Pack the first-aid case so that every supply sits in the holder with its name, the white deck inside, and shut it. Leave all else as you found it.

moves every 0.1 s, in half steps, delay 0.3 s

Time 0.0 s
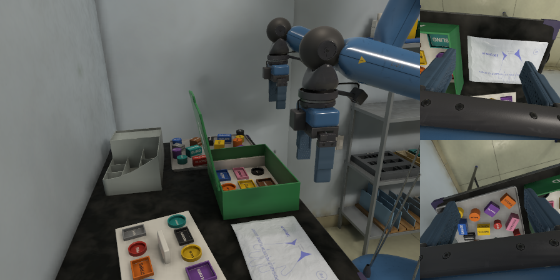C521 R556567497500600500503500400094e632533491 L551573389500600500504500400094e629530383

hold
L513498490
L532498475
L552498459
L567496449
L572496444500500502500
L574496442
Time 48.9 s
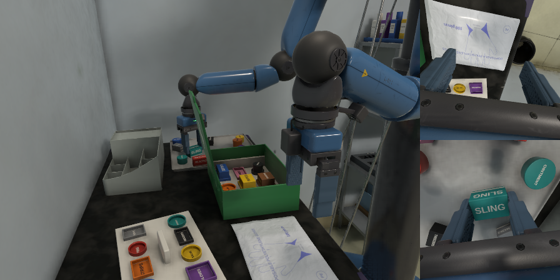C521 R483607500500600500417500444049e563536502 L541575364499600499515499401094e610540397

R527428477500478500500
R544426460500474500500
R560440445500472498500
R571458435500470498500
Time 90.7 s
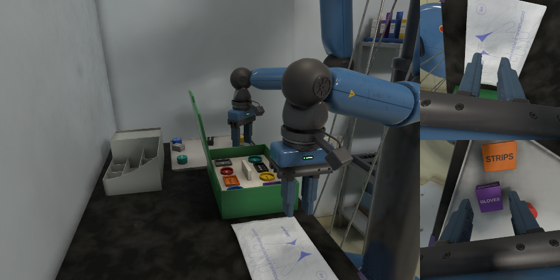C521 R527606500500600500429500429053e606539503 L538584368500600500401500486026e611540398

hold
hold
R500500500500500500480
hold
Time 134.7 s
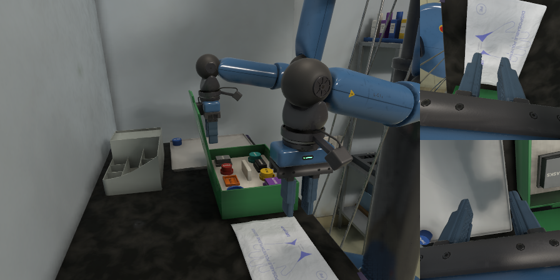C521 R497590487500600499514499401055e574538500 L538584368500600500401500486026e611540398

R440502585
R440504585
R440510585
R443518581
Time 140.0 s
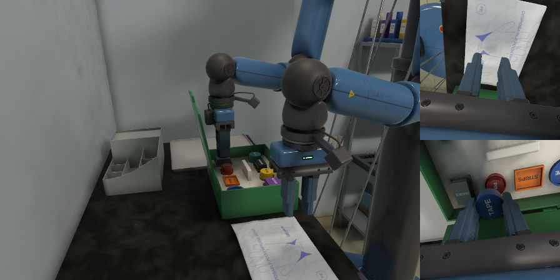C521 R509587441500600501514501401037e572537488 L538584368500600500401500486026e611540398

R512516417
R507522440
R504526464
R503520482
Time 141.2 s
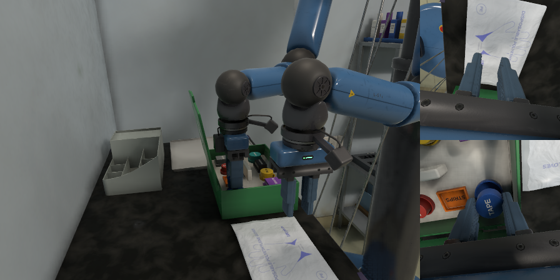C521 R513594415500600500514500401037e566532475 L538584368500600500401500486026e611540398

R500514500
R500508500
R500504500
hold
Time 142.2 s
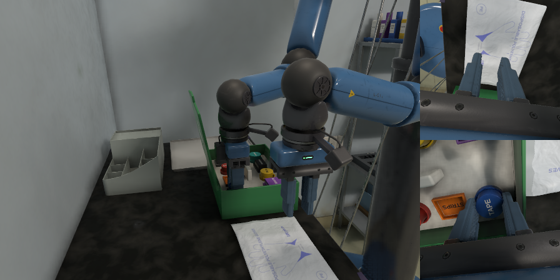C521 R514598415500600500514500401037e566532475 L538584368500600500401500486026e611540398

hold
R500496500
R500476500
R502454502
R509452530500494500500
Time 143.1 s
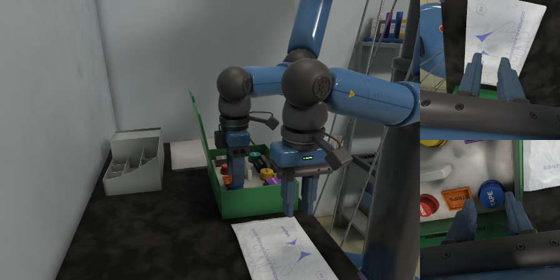C521 R515590420500600500517500401043e570535481 L538584368500600500401500486026e611540398

R528500597500480500500
R528500595500480498500
R528500593502480498500
R526500593502480500500
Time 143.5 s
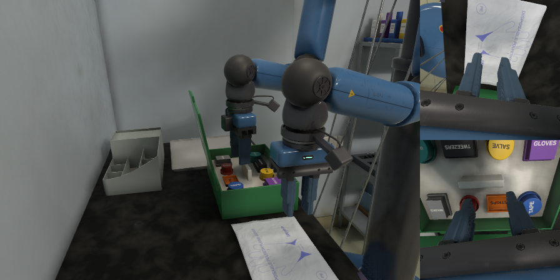C521 R521587443500600499534499406047e581539495 L538584368500600500401500486026e611540398

R526500595502480502500
R528500595502480500500
R528502593502480500500
R524516585502480500500
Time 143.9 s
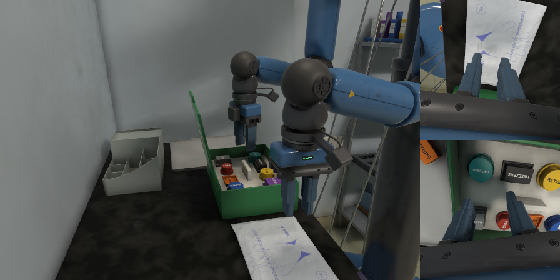C521 R527587464500600499548500412047e595540505 L538584368500600500401500486026e611540398

R521534575502480500500
R514546551500484500500
R505550524500488500500
R500534508502492502500
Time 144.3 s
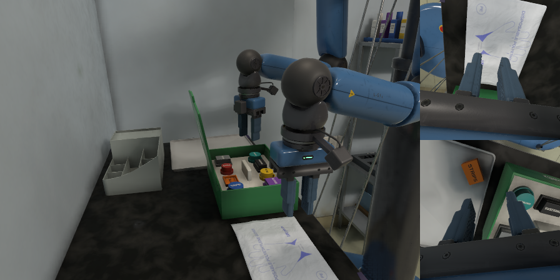C521 R532591483500600500561500421047e607538508 L538584368500600500401500486026e611540398

R500512502
hold
hold
R500520500500502500500
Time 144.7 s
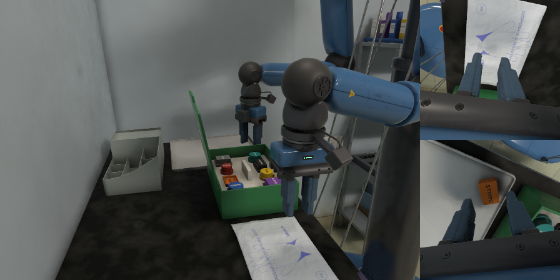C521 R533598486500600500566500425047e610538508 L538584368500600500401500486026e611540398

R498538500500504500500
R498538500
R500532500500502500500
R502524500
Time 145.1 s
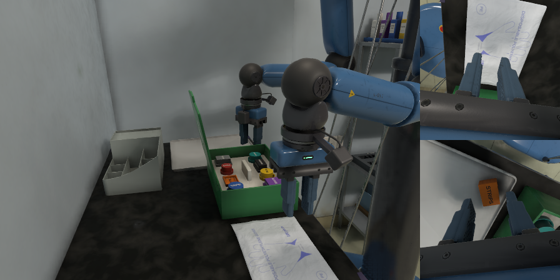C521 R533602486500600500565500424047e609538508 L538584368500600500401500486026e611540398

R500514500
hold
R500500500
R500500500500500500480
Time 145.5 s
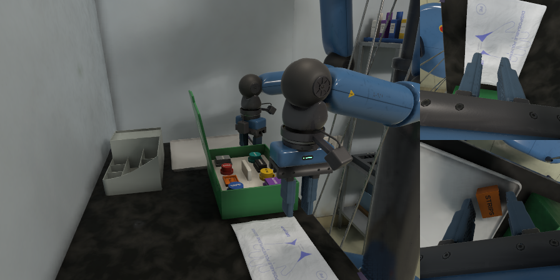C521 R533608486500600500564500424047e609538508 L538584368500600500401500486026e611540398

hold
hold
hold
hold
hold
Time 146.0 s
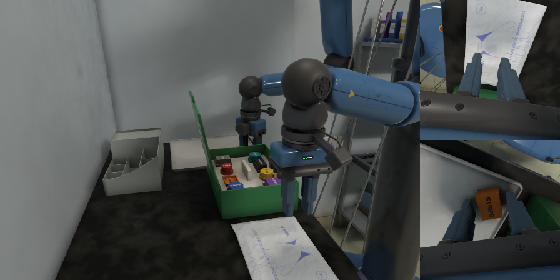C521 R533608486500600500564500423038e609538507 L538584368500600500401500486026e611540398

R500494500
R500470500
R500442498500498500500
R500422494500490500500
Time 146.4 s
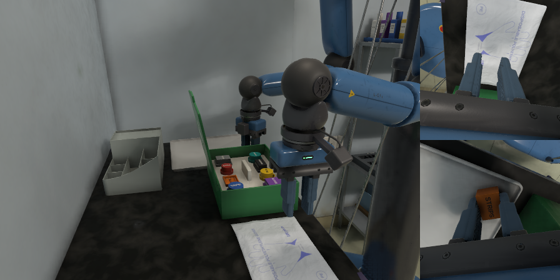C521 R533608486500600500564500423029e609538508 L538584368500600500401500486026e611540398

R497416488500482498500
R486436465500474498500
R475460439500466500500
R469480425500462500500
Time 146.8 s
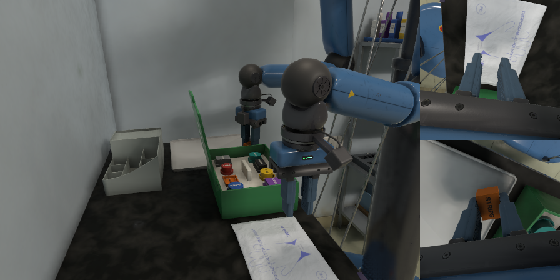C521 R532594486500600500568500427029e609538508 L538584368500600500401500486026e611540398

R466496419500462500500
R468500419500464500500
R468500419500464500500
R468500419498464500500
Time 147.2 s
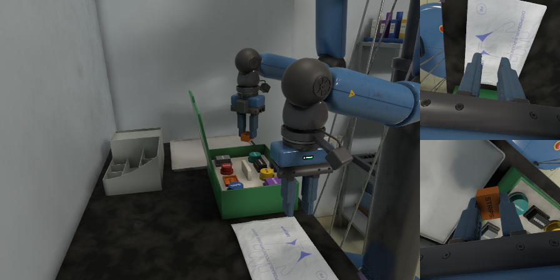C521 R527586472500600500585500447029e597540506 L538584368500600500401500486026e611540398

R468500419498464498500
R468504419500464498500
R468506419500464500500
R471510423498464502500
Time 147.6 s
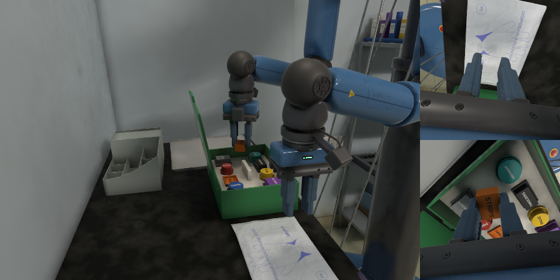C521 R520587451500600501597500477029e583540497 L538584368500600500401500486026e611540398

R473516431498468500500
R480524449498474500500
R489528468498480500500
R495518486500488500500
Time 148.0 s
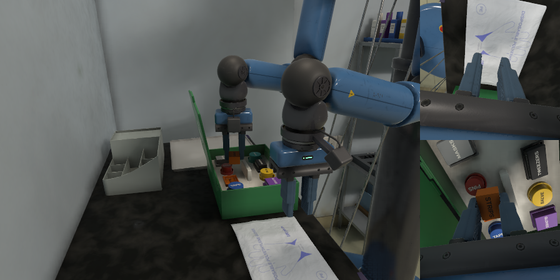C521 R513590434500600501600500503029e573537486 L538584368500600500401500486026e611540398

hold
hold
hold
R502508502498500502500
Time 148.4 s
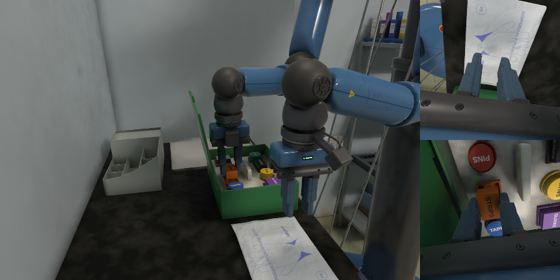C521 R512593429501600501599499514029e570536483 L538584368500600500401500486026e611540398

R502516502
R502518500
R500516500
R500512500
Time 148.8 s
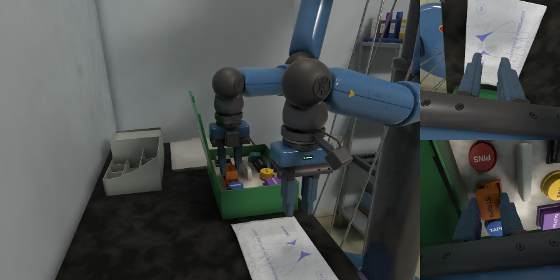C521 R512595430500600500599500514029e571536484 L538584368500600500401500486026e611540398

R500508500
hold
R500500500
hold
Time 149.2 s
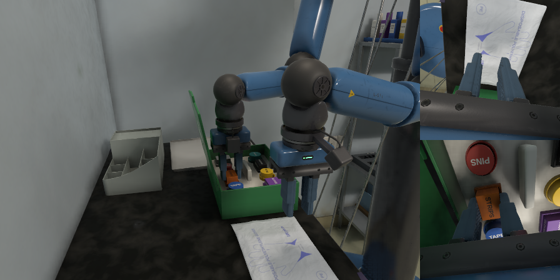C521 R512598430500600500599500514029e571536484 L538584368500600500401500486026e611540398

hold
R500500500498502500505
hold
R500500500500500500500
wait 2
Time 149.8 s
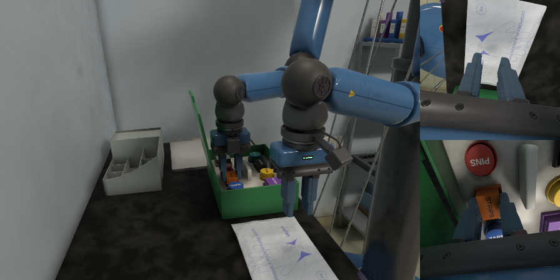C521 R512598430500600499599501513029e571536484 L538584368500600500401500486026e611540398

hold
R500482500498500500500
R500454502492498502500
R498428506482498503506
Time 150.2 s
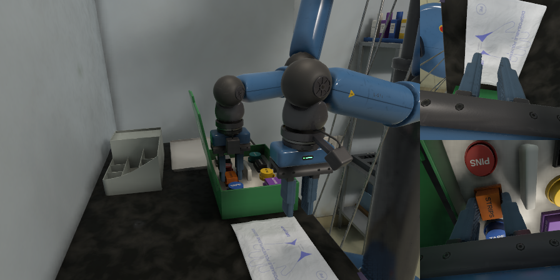C521 R512598430500600499599500513034e571536484 L538584368500600500401500486026e611540398

R496408510472496505500
R495396514466496507500
R493394520464494506500
R489396524462494506500
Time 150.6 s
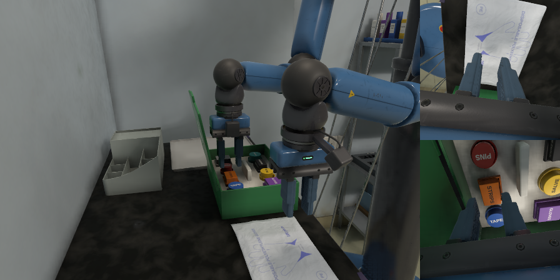C521 R511580431497598483599506515038e574538489 L538584368500600500401500486026e611540398

R485398527462496506500
R479398529464496506500
R473398531464494506500
R463404528464494508500
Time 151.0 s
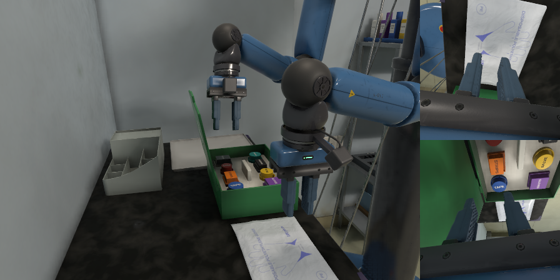C521 R509560436494591458598514515040e577539495 L538584368500600500401500486026e611540398

R447412522464494508500
R438438509466496505500
R439474489474498503500
R457496482482498503500
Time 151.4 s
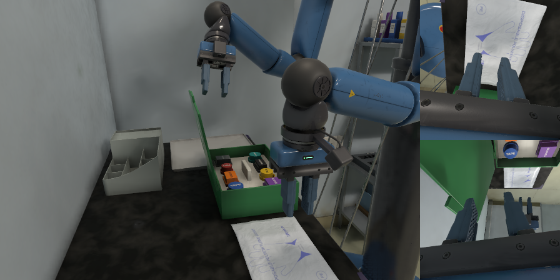C521 R501539442492576435596523515040e570538497 L538584368500600500401500486026e611540398

R481500489
hold
R502500500
hold
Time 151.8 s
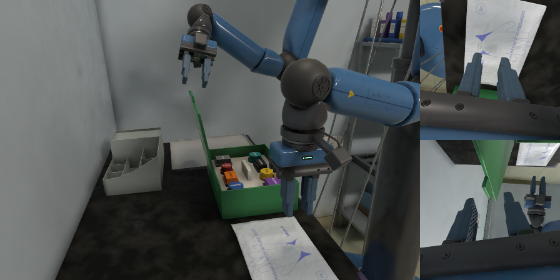C521 R491535439492565425596526513040e564536497 L538584368500600500401500486026e611540398

hold
R495516482500500500490
R494530464
R496530462502498500500
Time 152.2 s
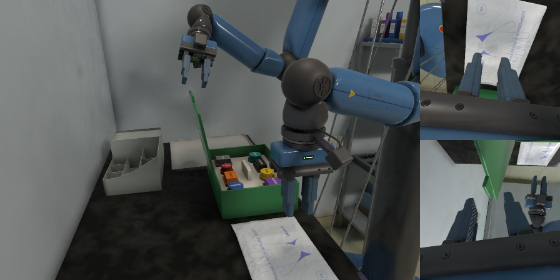C521 R491536439492565425596526513040e564536497 L538584368500600500401500486026e611540398

R499524470
R507512486500500502500
R522500499498500504500
R540494506498502508500
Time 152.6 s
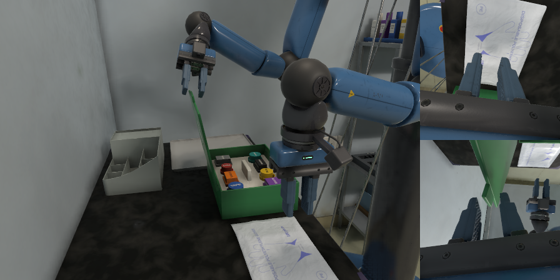C521 R491542431493566425595526514030e565536495 L538584368500600500401500486026e611540398

R558496507499500512500
R572502509499500514500
R583508510499500516500
R589518510497500518500
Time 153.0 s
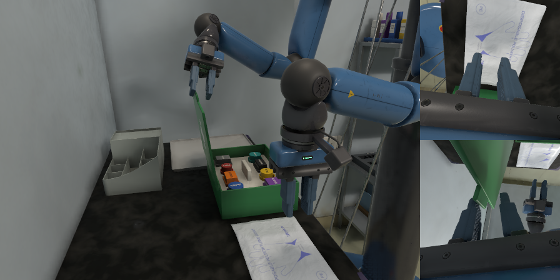C521 R499542432489565425594532513030e574538497 L538584368500600500401500486026e611540398

R589528510497500518500
R585536510497498518500
R581544511497500518500
R574554509499500518500
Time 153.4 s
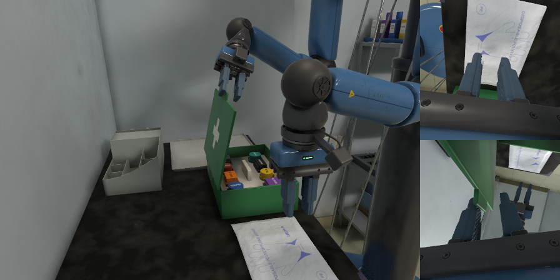C521 R520546435479561423588546512030e599540506 L538584368500600500401500486026e611540398

R568562507499500518500
R562568505497500518500
R554572506497500518500
R542574506497500518500
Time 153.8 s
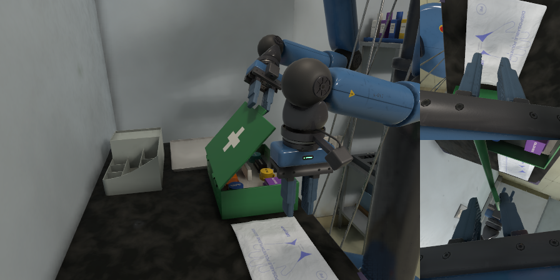C521 R535557437471556423581557511030e622533518 L538584368500600500401500486026e611540398

R532574507497500516500
R524568505499500514500
R516558501499500512500
R512548501498500510500
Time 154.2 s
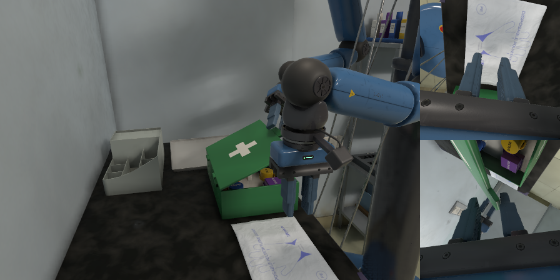C521 R546576439464549421572569510030e630526530 L538584368500600500401500486026e611540398

R508540502500500508500
R504530500500500506500
R502524500498500506500
R502520500
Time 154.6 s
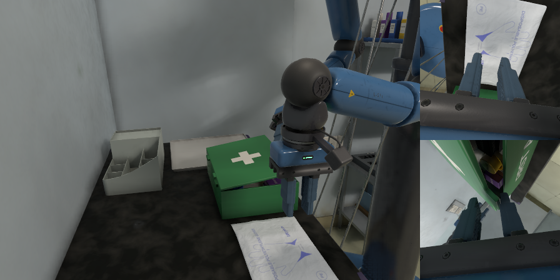C521 R548586439460546421567574510030e627526534 L538584368500600500401500486026e611540398

R502518500500500504500
R500516500
R500516500
R500518500
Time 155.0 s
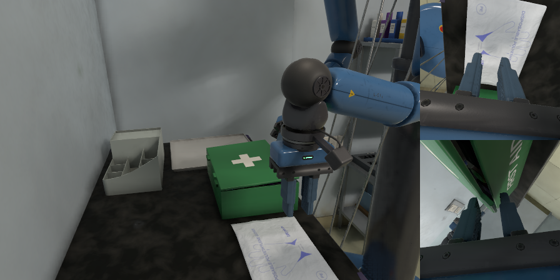C521 R548590439459544420564576509030e625527534 L538584368500600500401500486026e611540398

R498518500
hold
R498512500502500498500
hold
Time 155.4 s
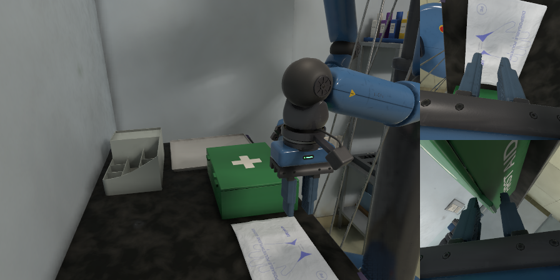C521 R548592439458543420563577508031e624528533 L539584369500600500401500486026e611540398

hold
R507502520
R514490541504502494539
R514480555511508487500
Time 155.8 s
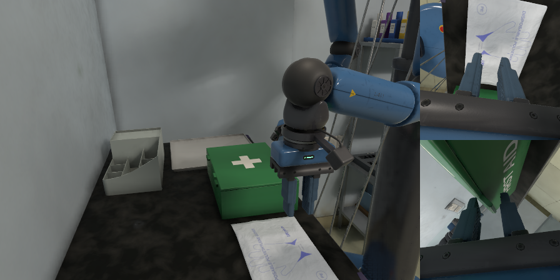C521 R548592439458542420562578508031e624528533 L539584368500600500401500486026e612540398

R511472562517512481500
R505468564519514479500
R501466560519516481500
R496464550519514481500
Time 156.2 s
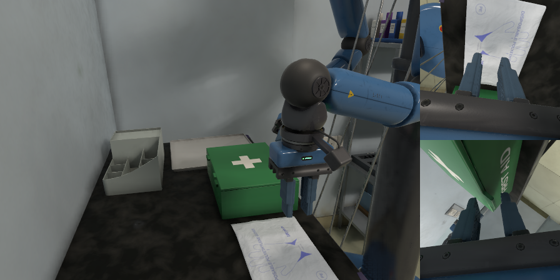C521 R551587452458554427571570511054e638522529 L538584369500600500401500486026e611540398

R496462542519514479500
R495460532519514481500
R497462520515512485500
R498476510510506492500
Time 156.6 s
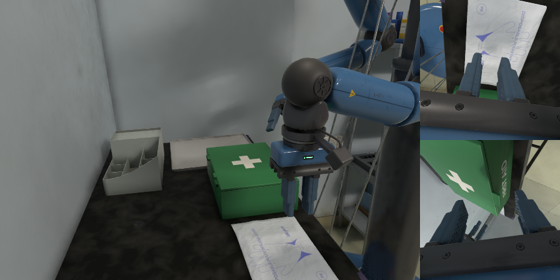C521 R550580462459569440580558512070e648518519 L538584368500600500401500486026e611540398

hold
hold
R500500498
hold
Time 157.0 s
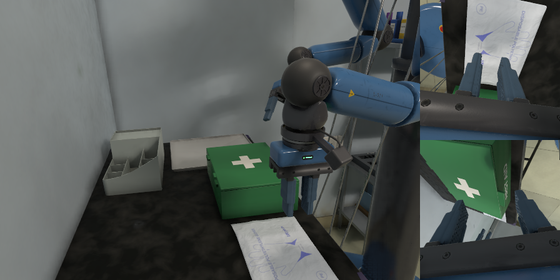C521 R550575465461576448585551512070e646518524 L538584369500600500401500486026e611540398

hold
hold
hold
hold
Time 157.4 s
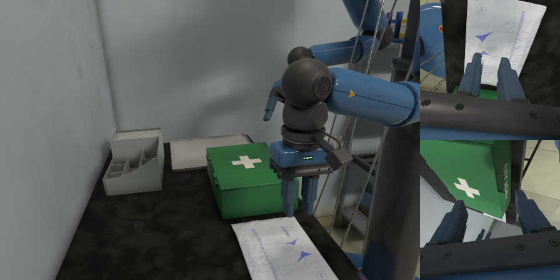C521 R550575465461576448585552512070e646518524 L538584368500600500401500486026e611540398

hold
hold
hold
hold
